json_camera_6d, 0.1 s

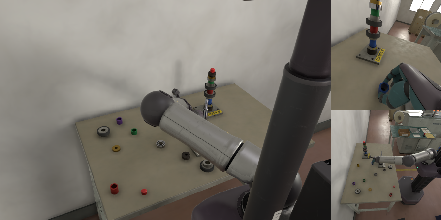R 127 67 1331, -14 55 82, 94 -19 29, 14, tips 15 26 124, 15 68 126, 6 43 74, -10 40 66, -21 39 60. Camera 1605, 1 -82 -57
{"arm": {"position": [0.127, 0.067, 1.331], "rotation": [-0.320, -0.815, 0.484, 0.936, -0.194, 0.293], "gripper": 0.014, "thumb": [0.015, 0.026, 0.124], "index": [0.015, 0.068, 0.126], "middle": [0.006, 0.043, 0.074], "ring": [-0.010, 0.040, 0.066], "little": [-0.021, 0.039, 0.060]}}

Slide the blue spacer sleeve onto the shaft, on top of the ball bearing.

{"arm": {"position": [0.127, 0.068, 1.331], "rotation": [-0.320, -0.814, 0.484, 0.936, -0.193, 0.293], "gripper": 0.000, "thumb": [0.015, 0.032, 0.123], "index": [0.015, 0.063, 0.125], "middle": [0.006, 0.043, 0.073], "ring": [-0.010, 0.040, 0.065], "little": [-0.021, 0.039, 0.059]}}
